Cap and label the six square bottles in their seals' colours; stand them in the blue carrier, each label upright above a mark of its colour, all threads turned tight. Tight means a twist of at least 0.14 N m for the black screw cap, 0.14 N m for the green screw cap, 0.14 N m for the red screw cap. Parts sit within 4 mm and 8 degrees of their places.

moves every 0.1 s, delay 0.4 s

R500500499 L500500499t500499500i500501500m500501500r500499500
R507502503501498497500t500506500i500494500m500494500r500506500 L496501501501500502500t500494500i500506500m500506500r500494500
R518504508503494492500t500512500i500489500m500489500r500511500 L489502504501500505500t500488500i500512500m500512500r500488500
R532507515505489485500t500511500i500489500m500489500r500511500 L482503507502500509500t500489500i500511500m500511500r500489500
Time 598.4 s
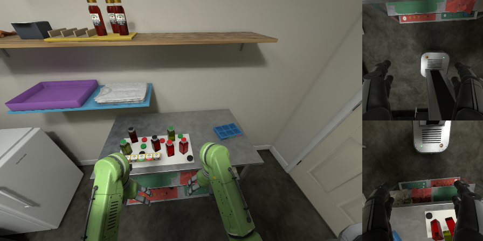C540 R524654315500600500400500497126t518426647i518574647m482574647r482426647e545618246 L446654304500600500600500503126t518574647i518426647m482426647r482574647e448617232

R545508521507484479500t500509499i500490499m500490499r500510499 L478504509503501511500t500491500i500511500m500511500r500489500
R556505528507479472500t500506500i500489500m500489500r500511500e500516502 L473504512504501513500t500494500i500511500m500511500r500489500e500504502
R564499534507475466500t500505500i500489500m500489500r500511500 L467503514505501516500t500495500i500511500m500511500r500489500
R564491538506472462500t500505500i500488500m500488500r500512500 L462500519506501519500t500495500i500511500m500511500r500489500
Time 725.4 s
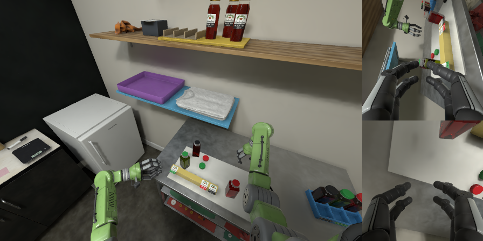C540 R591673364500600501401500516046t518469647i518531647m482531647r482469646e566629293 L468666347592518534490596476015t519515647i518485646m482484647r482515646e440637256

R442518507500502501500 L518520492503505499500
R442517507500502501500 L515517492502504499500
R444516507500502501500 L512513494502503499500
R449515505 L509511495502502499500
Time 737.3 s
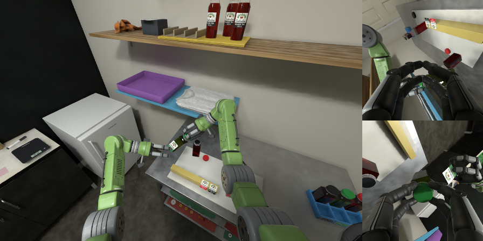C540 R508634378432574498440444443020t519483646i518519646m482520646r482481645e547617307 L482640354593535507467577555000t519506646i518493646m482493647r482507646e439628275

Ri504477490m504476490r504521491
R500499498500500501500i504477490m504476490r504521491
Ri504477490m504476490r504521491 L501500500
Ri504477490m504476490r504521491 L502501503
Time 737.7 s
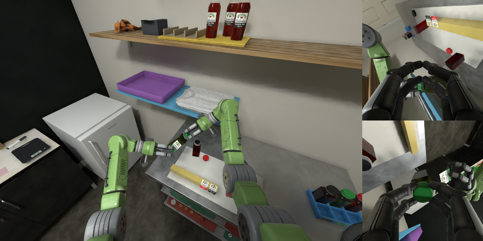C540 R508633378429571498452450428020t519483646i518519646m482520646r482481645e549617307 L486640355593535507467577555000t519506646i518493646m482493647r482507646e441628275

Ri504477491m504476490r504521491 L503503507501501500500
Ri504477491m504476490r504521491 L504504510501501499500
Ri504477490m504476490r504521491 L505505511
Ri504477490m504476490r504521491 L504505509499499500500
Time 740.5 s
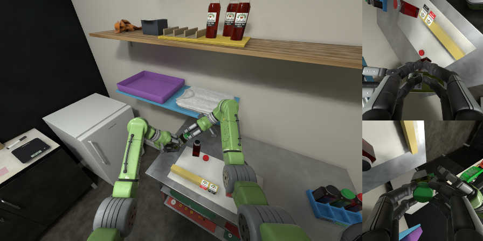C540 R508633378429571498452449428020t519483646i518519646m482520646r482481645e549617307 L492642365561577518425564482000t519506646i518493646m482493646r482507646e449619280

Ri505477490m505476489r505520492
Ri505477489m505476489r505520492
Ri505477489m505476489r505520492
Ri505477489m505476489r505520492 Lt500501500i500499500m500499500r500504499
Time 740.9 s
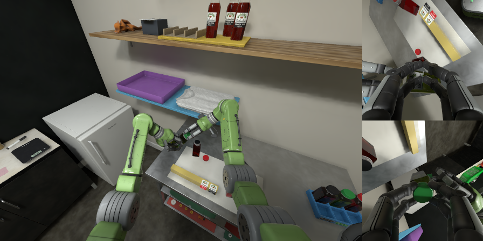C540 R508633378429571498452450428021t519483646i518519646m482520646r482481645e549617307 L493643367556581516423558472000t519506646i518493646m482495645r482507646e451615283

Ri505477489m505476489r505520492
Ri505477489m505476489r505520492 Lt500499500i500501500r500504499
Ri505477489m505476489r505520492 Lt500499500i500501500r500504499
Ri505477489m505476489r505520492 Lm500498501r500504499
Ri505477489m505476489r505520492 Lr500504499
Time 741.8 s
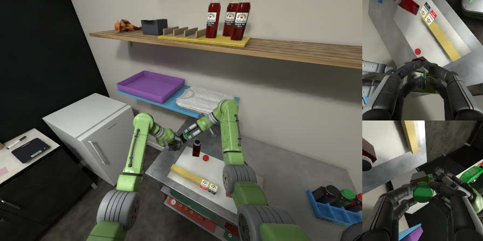C540 R508633378429571498452450428021t519483646i518519646m482520646r482481645e549617307 L493643367556582516423558472000t519507647i518492647m482497644r482514645e451615283

Ri505477489m505476489r505520492
Ri505477489m505476489r505520492 Lr500508502
Ri505476489m505476489r505520492 Lr500509502
Ri505476489m505476489r505520493 Lr500509502
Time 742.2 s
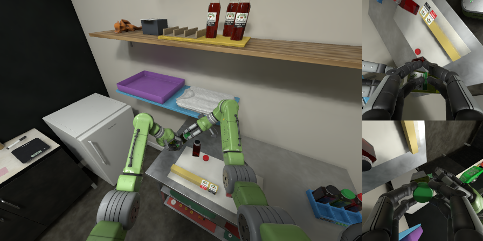C540 R508633378429571498452450428020t519483646i518519646m482520646r482481645e549617307 L493643367556582516423558472000t519507647i518492647m482497644r482517645e451615283

Ri505476489m505475489r505520493 Lr500509502
Ri505476489m505475489r505520493 Lr500507501
Ri505476489m505475489r505520493 Lr500506500
Ri505477489m505476489r505520493 Lr500505499
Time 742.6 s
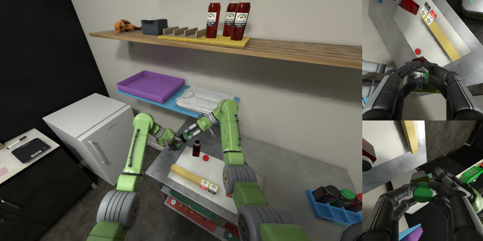C540 R508633378429571498452450428020t519483646i518519646m482520646r482481645e549617307 L493643367555582516423558472000t519507647i518492647m482498643r482520646e451615283

Ri505477489m505476489r505520493 L500500499500500500500t500506500i500495500m500490503r500490499
Ri505477489m505476489r505520493 L498498494t500512500i500490500m500481503r500487499
Ri505477489m505476489r505520493 L495495488t500516500i500485500m500473503r500494499
Ri505477489m505476489r505520492 L493491485501501500500t500517500i500482500m500466502r500506500
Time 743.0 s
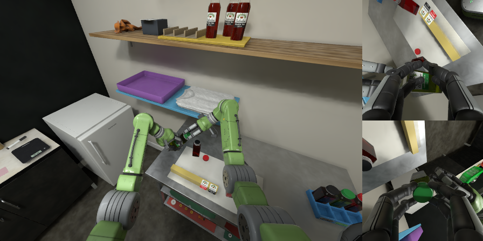C540 R508633378429571498452450428020t519483646i518519646m482520646r482481645e549617307 L493643367555582516423558472000t519507647i518492647m482497644r482530648e451615283

R499498497501499501500i505477490m505476489r506521492 L491489486503504500500t500517500i500481500m500465498r500514500
R500498498506494501500i505477490m505476489r506521492 L491490494512517501500t500517500i500481500m500475498r500517500
R500498499512487500500i506477490m505476489r506521492 L492493503522530502500t500513500i500486500m500492500r500514500
R500498500516483500500i506477490m506476489r506521492 L494495510528537503500m500503501
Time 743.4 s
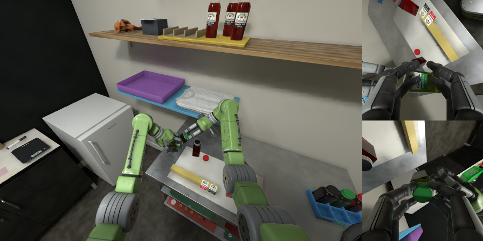C540 R508633378429571498452450428020t519483646i518518646m482520646r482481645e549617307 L492642364555582516423557472024t519521647i518481647m482479646r482522647e451615280

R500499499518481500500i506477490m506476489r506521492 L495497512530539503500m500506501
R500499499519480500500i506477490m506476489r506521492 L496497512531539503500
R500498498520480500500i506477490m506476489r506521492 L496496512532537503500
R500497498518481501500i506477490m506476489r506521492 L496496511534536503500m500501500
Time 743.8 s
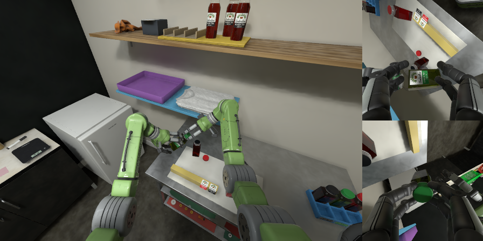C540 R508633378429571497461459418020t519483646i518518646m482520646r482481645e549617308 L488638364558579517419558508064t519540647i518460647m482452646r482539647e449617282

R500497498516484501500i506478490m506476489r506521492 L497496511534536503500
R500497498510490500500i506478490m506476489r506521492 L499499512535535504500
R500499498504496500500i506478490m506476489r506521491 L502503513533532504500
Ri506478490m506476489r506521491 L510510511524522503500
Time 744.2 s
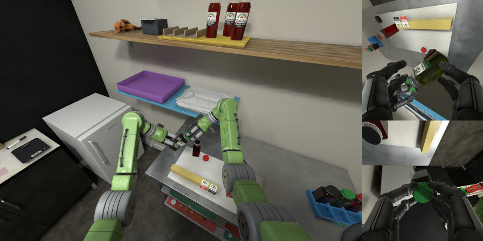C540 R508633378431572497484480403020t519483646i518518646m482520646r482481646e549617308 L487637369564575517435541564067t519542647i518459647m482457646r482542647e447619285

Ri506478490m506476489r506521491 L516515508512511501500
Ri506478490m506476489r506521491 L519517504
Ri506478490m506476489r506521491 L516515502502500500500
Ri506478491m506476489r506521491 L510508500
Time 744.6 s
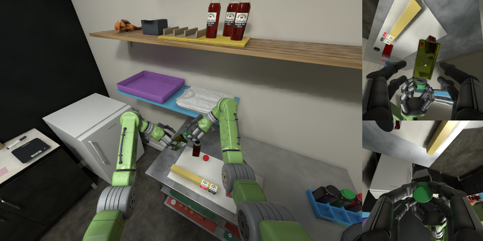C540 R508633378431572497500496400020t519483646i518518646m482520646r482481646e549617308 L487637374570569518477498597067t519542647i518458647m482457646r482542647e446621290

Ri506478491m506475489r506521491 L503502499
Ri506478491m506475489r506521491
Ri506478491m506475489r506521491
Ri506478491m506476489r506521491
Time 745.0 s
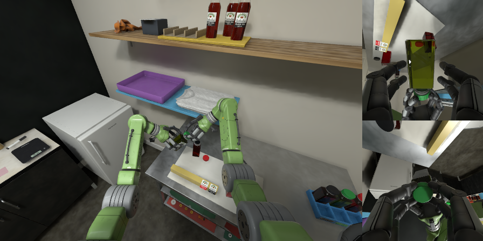C540 R508633378431572497500496400020t519483646i518518645m482520646r482481646e548617308 L494644377571568518487487598067t519542647i518458647m482457646r482542647e448623291

Ri506478491m506476489r506521491
R500498498i506478491m506475489r506521491
R500498497i506478491m506475489r506521491
Ri506478491m506475489r506521491 L499499498
Ri506478491m506475489r506521491
Ri506478491m506475489r506522491
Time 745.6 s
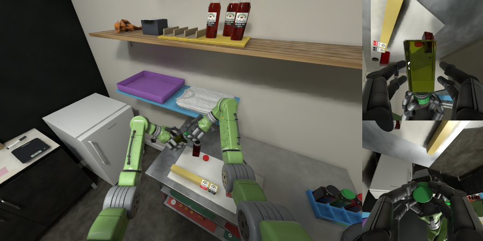C540 R508633378431572497500495400020t519483646i518518645m482519646r482481646e549617308 L495644378571568519486486598067t519542647i518458647m482457646r482542647e449624291

Ri506478491m506475489r506522491
Rt498520491i506472487m506470485r506527487 Lt500495500i500505500m500505500r500495500
Rt498521491i506471486m506469484r506529486
Ri506471486m506468484r506529486 Lt500495500i500505500m500505500r500495500
Ri506471486m506468484r506529486 Lt500495500i500505500m500505500r500495500
Ri506471486m506469483r506528486 Lt500495500i500505500m500505500r500495500
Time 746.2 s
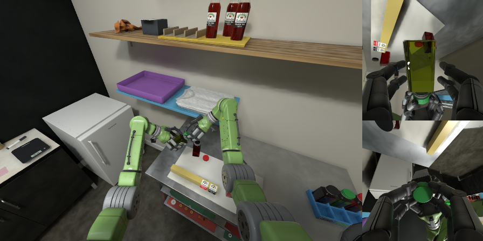C540 R508633378431572497500496400020t519483646i518518645m482519646r482481646e549617308 L495644378571568519486486598067t519542647i518458647m482457646r482542647e448624291

R500498498i506471486m506469483r506529486 Lt500495500i500499500m500505501r500495500
Ri506471486m506469483r506529486 Lt500495500i500499500m500505501r500495500
Ri506471486m506469484r506528486 Lt500494500m500499500r500495500
Ri506471486m506469484r506529486 Lt500494500r500494500
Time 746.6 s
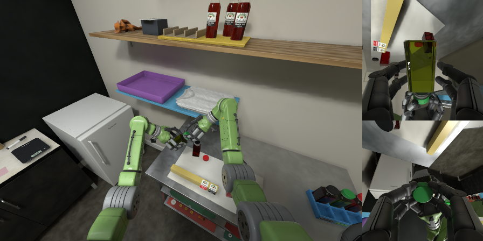C540 R508633378431572497500496400020t519483646i518518645m482519646r482481646e548617308 L495644378571568519486486598055t519535647i518464647m482464646r482535647e448624291

Ri506471486m506469484r506529486 L500499499t500493498i500512498m500513497r500489497
Ri506471486m506469484r506529486 Lt500486495i500526494m500529493r500478493
Ri506471486m506469484r506529486 Lt500478491i500537488m500539486r500468487
R500498498496504501500i506471486m506469484r506529486 Lm500537487
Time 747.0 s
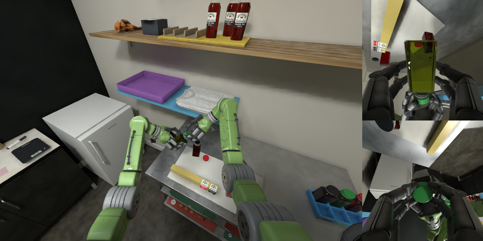C540 R508633378431572497500496400020t519483646i518518645m482519646r482481646e548617308 L495644378571568519486486598050t519529647i518463647m482464647r482531647e448624291

R500498498487513501500i506471486m506469484r506529486 Li500534489r500468487
R500499498478523501500i506471487m506469484r506529486 Lm500535488
R500499498471531500500i507471487m506469484r507529486
R500499497466535500500i507471487m506469484r507529486
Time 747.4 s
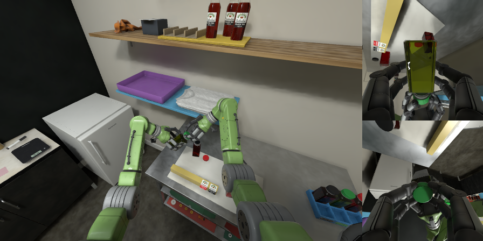C540 R508633378431572497499495400020t519483646i518518645m482519646r482481646e549617308 L495644378571568519486486598046t519528646i518466646m482467646r482529646e448624291

R500498497465536501500i507471486m506469483r507529485 L500499499500500500500
R500499498465536501500i507471486m506469483r507529485
R500499498464537501500i507471486m506469483r507529485
R500499498464537501500i507471486m506469483r507529486
